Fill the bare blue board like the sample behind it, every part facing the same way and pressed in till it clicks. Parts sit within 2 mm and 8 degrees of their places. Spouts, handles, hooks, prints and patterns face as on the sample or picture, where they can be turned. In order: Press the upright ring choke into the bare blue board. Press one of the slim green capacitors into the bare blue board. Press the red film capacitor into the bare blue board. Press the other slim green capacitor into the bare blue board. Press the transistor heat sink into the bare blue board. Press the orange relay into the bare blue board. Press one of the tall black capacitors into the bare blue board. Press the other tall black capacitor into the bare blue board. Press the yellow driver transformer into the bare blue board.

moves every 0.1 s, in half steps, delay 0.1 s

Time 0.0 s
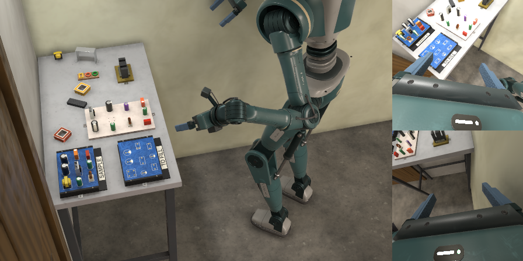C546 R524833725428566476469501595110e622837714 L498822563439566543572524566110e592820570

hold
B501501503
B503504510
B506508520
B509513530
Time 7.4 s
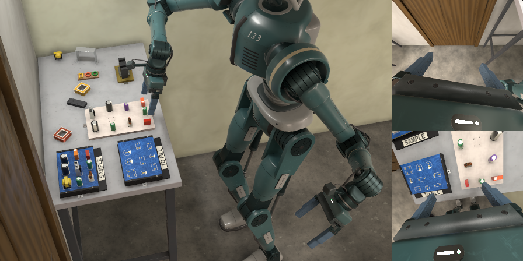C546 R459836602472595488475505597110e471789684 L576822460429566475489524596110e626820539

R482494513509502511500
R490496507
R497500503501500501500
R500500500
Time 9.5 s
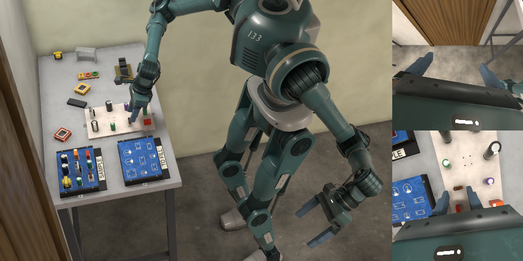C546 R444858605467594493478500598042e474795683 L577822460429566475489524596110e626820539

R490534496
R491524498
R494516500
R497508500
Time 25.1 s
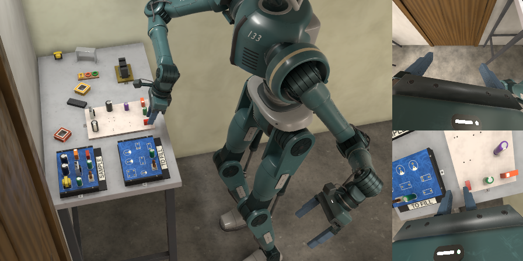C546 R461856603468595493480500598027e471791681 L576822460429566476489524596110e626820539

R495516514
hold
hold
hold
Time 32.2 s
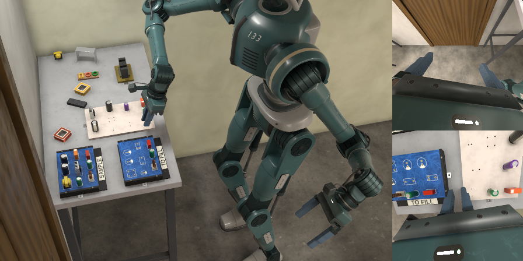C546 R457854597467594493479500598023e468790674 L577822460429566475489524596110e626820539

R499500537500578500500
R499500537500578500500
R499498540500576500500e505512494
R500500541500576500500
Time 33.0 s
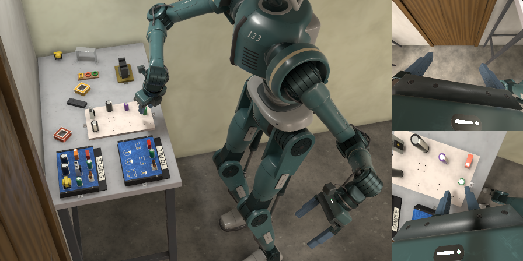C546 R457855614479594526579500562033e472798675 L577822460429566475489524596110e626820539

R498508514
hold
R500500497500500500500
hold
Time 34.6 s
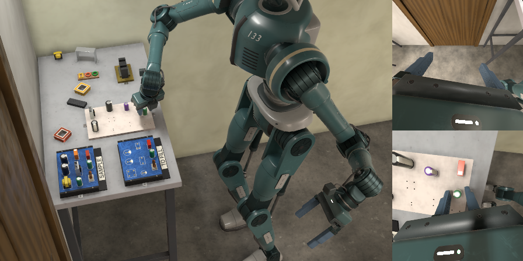C546 R455863618482594528584500554025e474800677 L577822460429566475489524596110e626820539

hold
hold
hold
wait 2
R501480499500498500500
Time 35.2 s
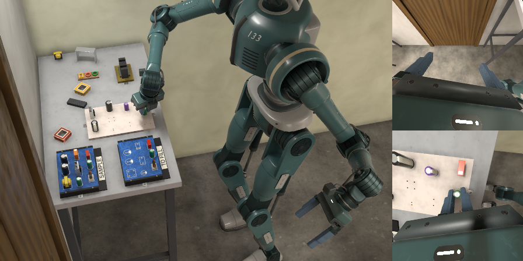C546 R455863618482594528584500554016e474800677 L576822460429566475489524596110e626820539

R500460492500492500500
R497456470500472500500
R498464449503450500500
R498476438503436500500
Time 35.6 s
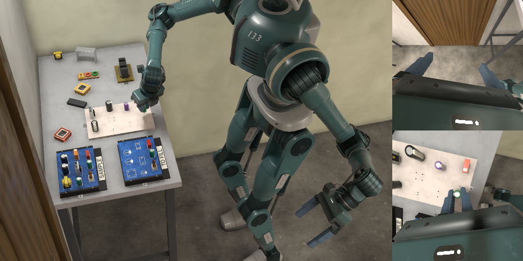C546 R455855612476594524571500571016e471797674 L576822460429566475489524596110e626820539

R496486434500430500500
R497494435500426500500e484478477
R499498439500426500500
R499498442500426500500
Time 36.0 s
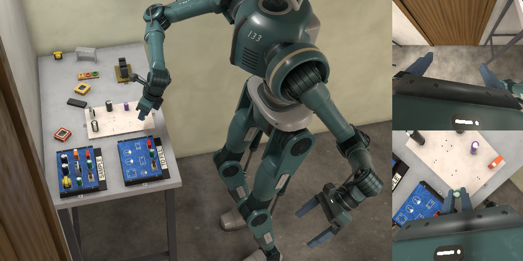C546 R455853598467594508523499597016e468792668 L576822460429566475489524596110e626820539

R501498443500426500500
R501498443499426499500
R502500445499424499500
R504500446500424500500
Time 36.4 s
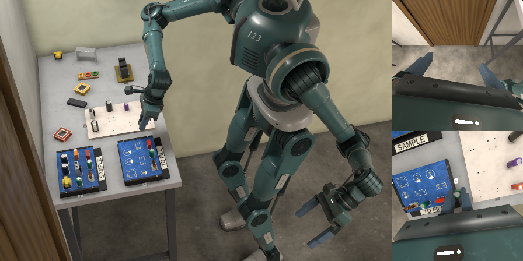C546 R455852585468594489466500594016e466789666 L576822460429566475489524596110e626820539

R504500446500426500500
R504500446500426500500e489478482
R505502447500424500500
R507502449500424500500
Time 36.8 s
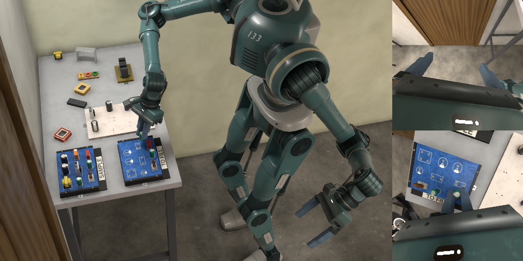C546 R456853573479594474420500561016e464785662 L576822460429566475489524596110e626820539

R507502449500426500500
R506502446499426501500
R508502445499424501500
R506502443500424500500
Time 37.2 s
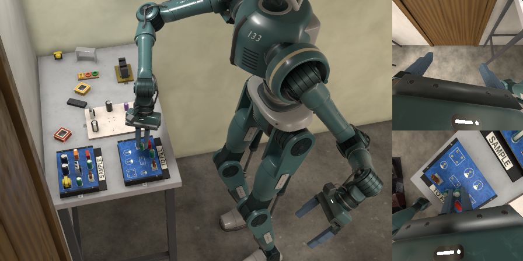C546 R457853562497594466400500508016e463784653 L576822460429566475489524596110e626820539

R506504443500426500500
R506506440500432500500
R506508440499438501500
R505512453499454501500
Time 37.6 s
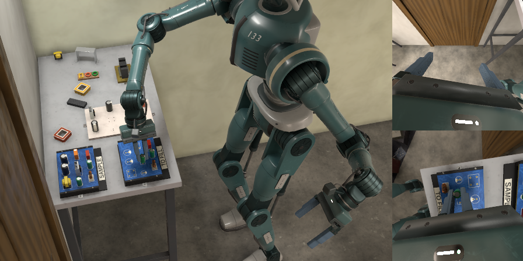C546 R459854548515594469409500458016e466785637 L576822460429566475489524596110e626820539

R503514467500472500500
R501508484500486500500
hold
R499502501
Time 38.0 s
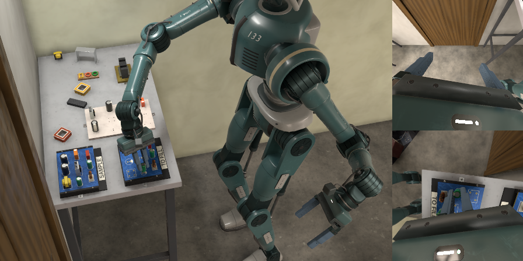C546 R459856544519594471416500446016e469786630 L576822460429566475489524596110e626820539

hold
R500502500
R501506501501502501500
R500512503501504501500
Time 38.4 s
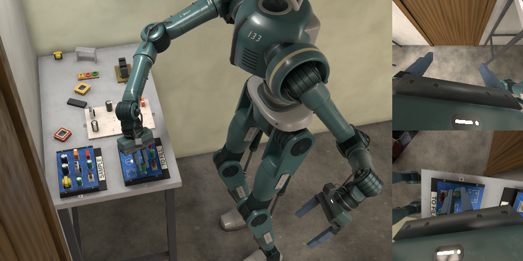C546 R459857544518594471415500447016e469786630 L577822460429566475489524596110e626820539

R501514501501504501500
R500512500
R500510500
R499510501
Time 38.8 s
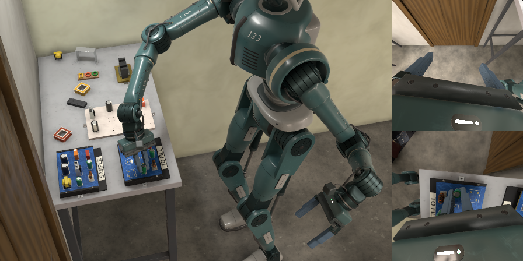C546 R459859544517594472415500448016e470787630 L577822460429566475489524596110e626820539

hold
hold
hold
hold
R499518501
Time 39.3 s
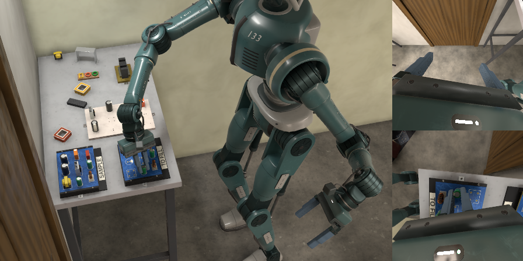C546 R459860544517594471415500448016e470788630 L577822460429566475489524596110e626820539

R500530503501500499500
R500530503
hold
hold
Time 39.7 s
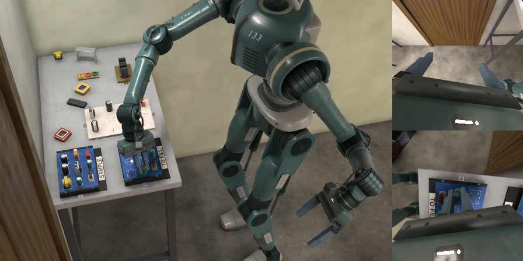C546 R459860544518594471415500448016e470788629 L577822460429566475489524596110e626820540

hold
R500514503501500501500
R500502500500500503510
R500500500499500501508
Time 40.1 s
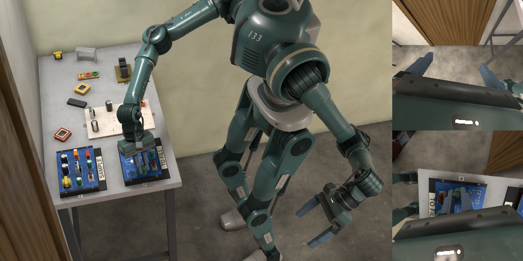C546 R459860544517594472415500448016e470788630 L576822460429566476489524596110e626821539

hold
hold
hold
hold
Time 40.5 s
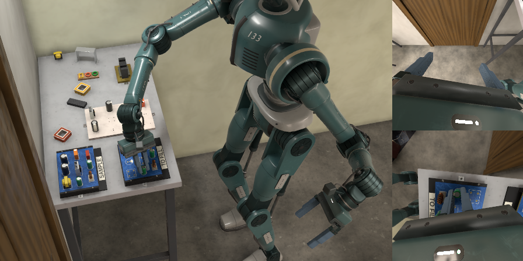C546 R459860544517594471415499448024e470788630 L577822460429566475489524596110e626820539

hold
hold
R493482510500504500500
R484466523500512500500
R466468548500526500500
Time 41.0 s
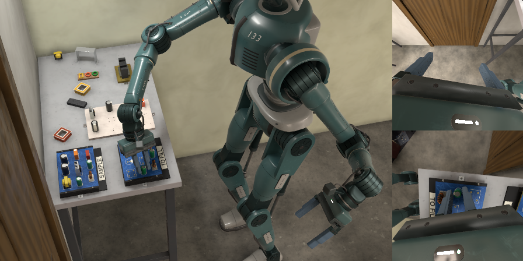C546 R458857546516594470413499450024e468786634 L577822460429566476489524597110e626820539

R453480568500542500500
R445488577499552499500
R446492576499556499500
R449496573500560500500
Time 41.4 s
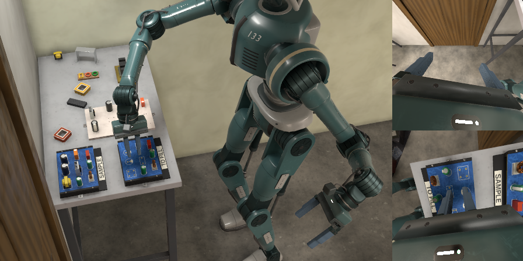C546 R449853558507594467403499476024e464783647 L576822460429566476489524596110e626820539

R449498570500562500500
R450498571499562499500
R452498570499564499500
R452500570500564500500
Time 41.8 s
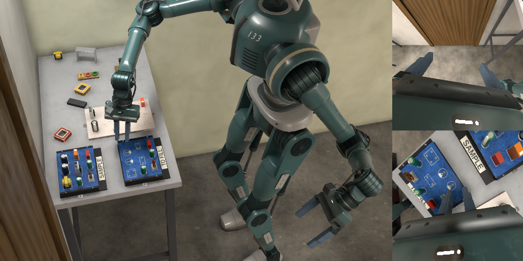C546 R437852576490594467404499528024e463781666 L576822460429566476489524596110e626820539

R452500570500564500525
R450500571499564501500
R451500574499562501500
R448500577500560500500e507490534
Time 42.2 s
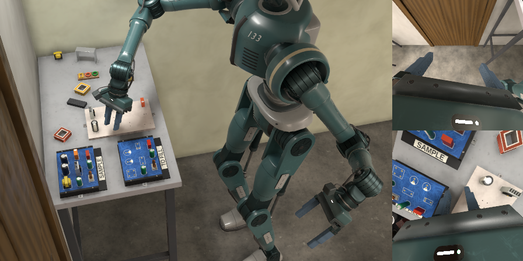C546 R426852592475593475428499569042e465781675 L576822460429566476489524596110e626820539

R446500579500560500500
R446502579499554501500
R452506575500544500500
R460510558500530500500
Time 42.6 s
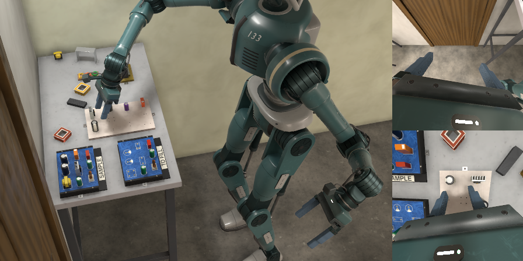C546 R414853609466593487463500593049e466780681 L577822460429566476489524596110e626820539

R474512534500516500500
R486508515500508500500
hold
hold
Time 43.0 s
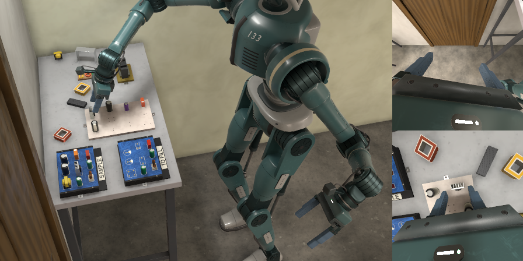C546 R409854616465593491475500597049e467780681 L576822460429566475489524596110e626820539

hold
R497512497500502500500
R494524497500506500500
R490532499
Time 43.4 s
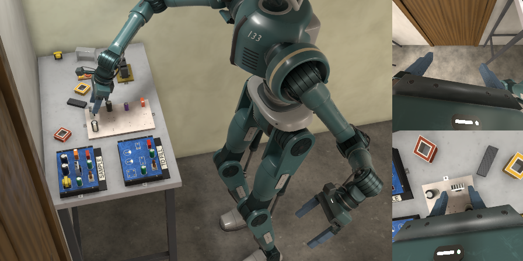C546 R408857616465593492477500597049e467782680 L577822460429566475489524596110e626820539

R489530498500502500500
R491522498
R494514497
R497508500
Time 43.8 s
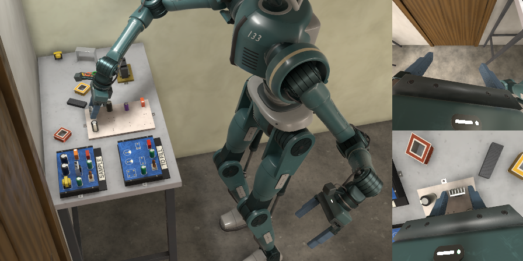C546 R407862615465593492478500597049e467784677 L576822460429566475489524596110e626820539

R500502500
hold
R500498500500500500460
R500500500500500500460
R500500500500500500460
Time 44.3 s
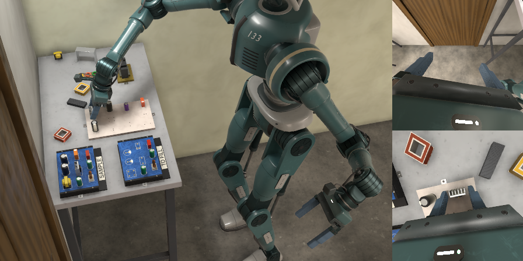C546 R406862615465593492478500597044e467784677 L577822460429566475489524596110e626820539

R500500500500500500460
hold
hold
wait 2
R501476499
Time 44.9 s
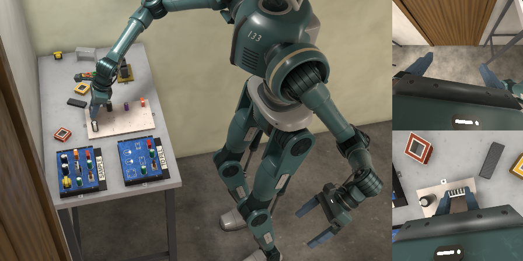C546 R406862615465593492478500597032e467784677 L576822460429566475489524596110e626820539

R507452493
R527442468
R550450443e490478488
R565466424501500501500e487488469
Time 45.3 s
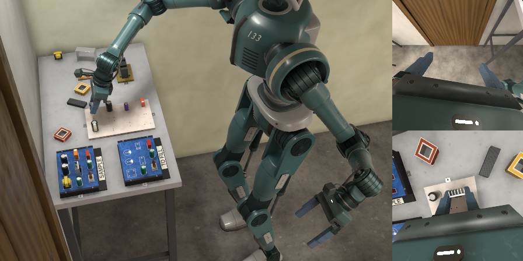C546 R411853610465593492478500597032e465780677 L576822460429566475489524596110e626820539

R572484414e488500454
R576494412
R576496412
R576500412
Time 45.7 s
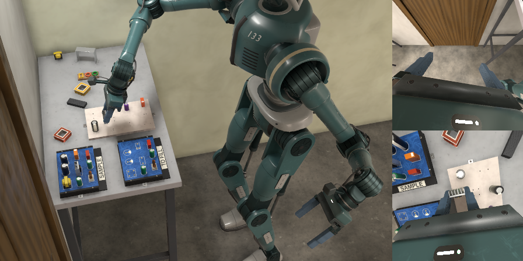C546 R427849592464593493478499597032e463781665 L576822460429566475489524596110e626820539

R576502412
R576506412499498499500
R574508414
R570510418
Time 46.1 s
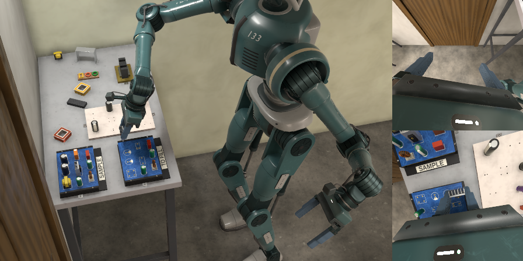C546 R442849575464593492477500597032e464784653 L576822460429566475489524596110e626820539

R564516425e517512423
R543524450
R522528474
R508520491
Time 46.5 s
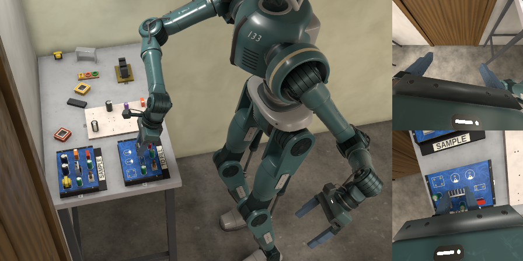C546 R455854559465593492477500597032e468788636 L577822460429566476489524596110e626820539

hold
hold
hold
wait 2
R500506500
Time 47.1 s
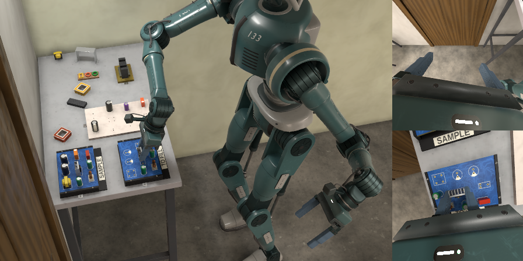C546 R456856558465593492477500597032e468789636 L576822460429566475489524596110e626820539

R499510499
R500512500
R500512500
R500514500
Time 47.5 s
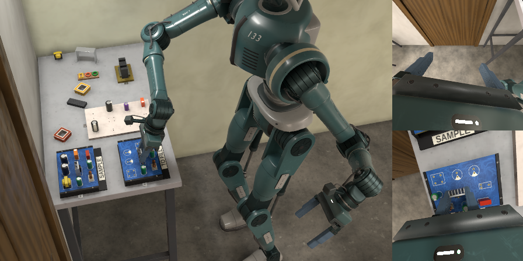C546 R456858558465593492477500597032e469790636 L576822460429566475489524596110e626820539

R501514499
hold
hold
R501508501500500500500
hold
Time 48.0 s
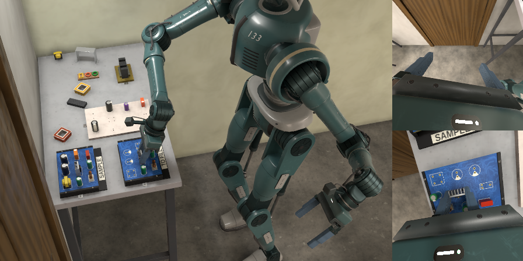C546 R456859558464593492477500597032e469791636 L577822460429566475489524596110e626820539

hold
R501516501501500499500
R501524501
R503532503
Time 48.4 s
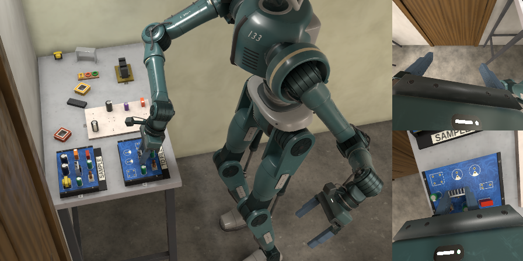C546 R456859558464593492477500597032e469791635 L577822460429566475489524596110e626820539

R503536503503500497500
R503538503
hold
hold
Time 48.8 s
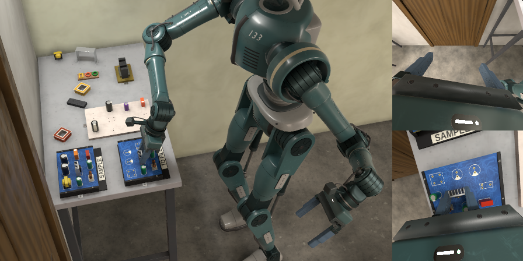C546 R456859558463593492477500597032e469791635 L577822460429566475489524596110e626820540

R501518501500500497500
R500504500500500497510
R500500500501500499507
hold
hold
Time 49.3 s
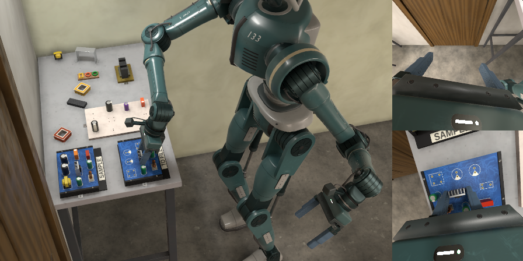C546 R456860558464593492477499597039e469791635 L576822460429566476489524596110e626821539

hold
hold
R500472500
R499442504500502500500
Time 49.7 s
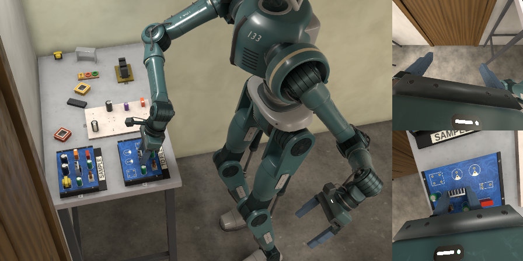C546 R456859558464593492477499597039e469791635 L576822460429566475489524596110e626820539

R498422520500514500500
R497418541499530499500
R496442570499544499500
R494476592501554499489
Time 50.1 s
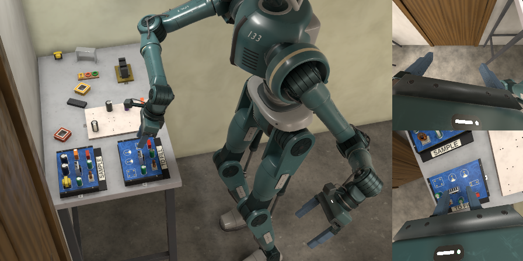C546 R456842564464593497492501600039e466785639 L577822460429566476489524596110e626820539

R494502601501562499500
R495514599500566497500
R497522595500566497500e504516558
R497524592499566499500
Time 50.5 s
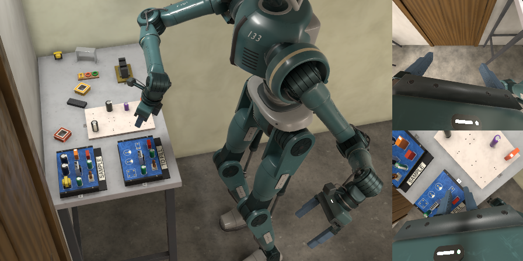C546 R454843589469594515544500590028e465787655 L577822460429566476489524596110e626820539

R498526591499566499500
R501526591500564497500
R499528592500562497500
R498532591499562499500
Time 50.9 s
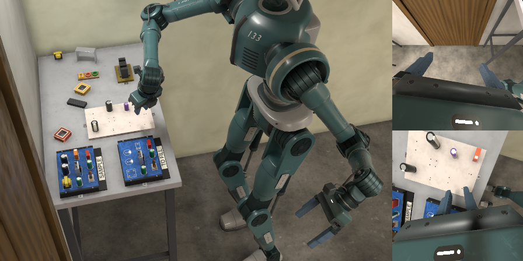C546 R454848606479594526578500563028e467790665 L576822460429566476489524596110e626820540

R498534591499556499500
R498534588500548500500
R498530567500532500500
R499526543500518500500
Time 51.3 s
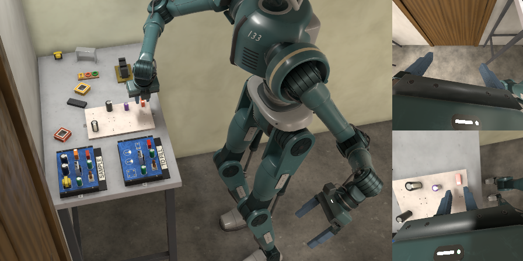C546 R453855626491595531596500527028e472793680 L576822460429566476489524596110e626820539

R498516520
hold
R500500500500500500500
hold
R500502500
R500510500500498500500
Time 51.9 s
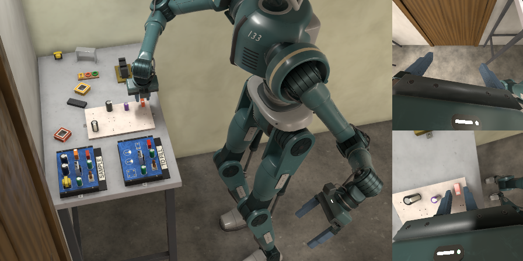C546 R453858630493595532598500522028e474794685 L576822460429566475489524596110e626820539

R499518501500496500500
R499522504
R499522507
R497518506
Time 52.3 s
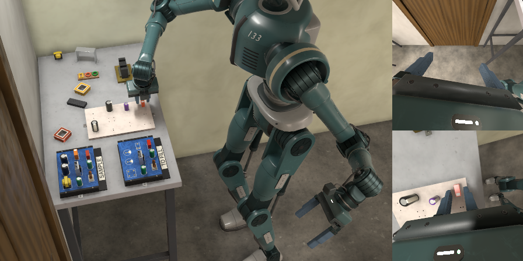C546 R453862630492595531597500524028e475795685 L576822460429566475489524596110e626820539

R497512503
hold
R500502500
R500500500500498500472
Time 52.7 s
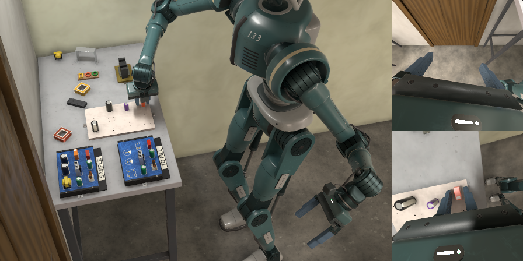C546 R452864631492595531597500524028e475796685 L576822460429566475489524596110e626820539

hold
hold
hold
hold
